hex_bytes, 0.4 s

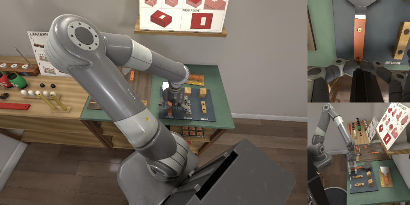R 101 698 437, 0 100 0, 100 0 -7, 4, tips 0 -15 158, 30 111 167, 0 12 160, -30 111 167. Base. Head -40 56. Camera 770, 0 83 56, 100 0 0

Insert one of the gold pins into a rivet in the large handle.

7F97FF829800800800FFF800800800800800800800800800800800800800800800800800
